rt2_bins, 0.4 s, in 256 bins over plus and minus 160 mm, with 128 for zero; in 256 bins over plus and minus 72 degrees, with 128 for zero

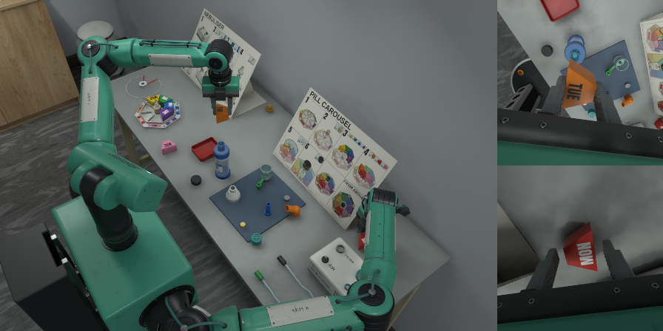R 732 -199 34, 0 1 -100, -28 -96 -1, 60. L 523 317 313, 0 -1 -100, 82 -57 1, 37. Base. Camera 1 -567 1239, 38 53 -76, 82 -57 1

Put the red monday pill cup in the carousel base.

0 128 128 125 128 128 128 116 128 128 128 128 128 128 193 128 128 128
